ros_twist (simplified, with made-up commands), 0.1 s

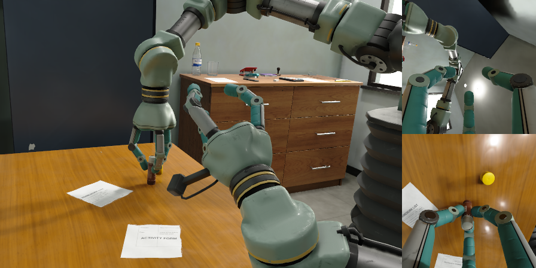R 446 -487 45, 0 0 -100, -76 65 0, 14, tips 0 -17 146, 11 6 146, -13 8 146. L 492 -213 246, -15 -85 50, 90 10 43, 50, tips 0 33 147, 29 -17 146, -28 -16 146. Camera 810 234 341, -54 -80 -26, -83 55 6

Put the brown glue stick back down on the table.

right_twist: {linear: {x: -0.001, y: 0.001, z: -0.003}, angular: {x: 0.00, y: 0.00, z: 0.00}}
right_gripper: {position: 0.000}
right_thumb: {thumb_x: 0.000, thumb_y: -0.041, thumb_z: 0.016}
right_index: {index_x: 0.040, index_y: 0.024, index_z: 0.015}
right_middle: {middle_x: -0.044, middle_y: 0.034, middle_z: 0.019}
left_twist: {linear: {x: 0.000, y: 0.000, z: 0.000}, angular: {x: 0.00, y: 0.00, z: 0.00}}
left_gripper: {position: 0.050}
left_thumb: {thumb_x: 0.000, thumb_y: 0.000, thumb_z: 0.000}
left_index: {index_x: 0.000, index_y: 0.000, index_z: 0.000}
left_middle: {middle_x: 0.000, middle_y: 0.000, middle_z: 0.000}
